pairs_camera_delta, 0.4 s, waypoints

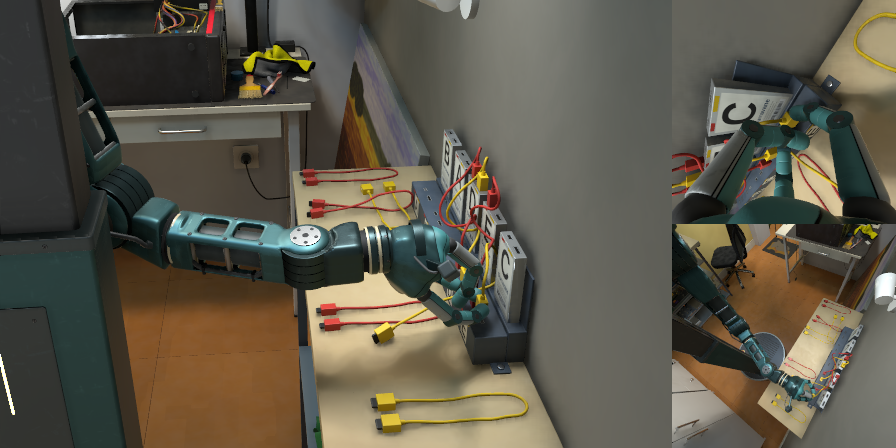R 191 96 1087, 79 45 41, -60 69 40, 21, tips 0 22 124, 15 8 150, -16 9 151. Base. Camera 688, 0 -88 -48

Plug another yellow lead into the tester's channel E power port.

position x=+2 y=+6 z=+2 rotation rx=+2.0 ry=-0.9 rz=+0.9 grip=-15 thumb thumb_x=+0 thumb_y=+0 thumb_z=-1 index index_x=-21 index_y=-12 index_z=-14 middle middle_x=+22 middle_y=-13 middle_z=-13 | base forward=+0 left=+0 turn_left=+0.0
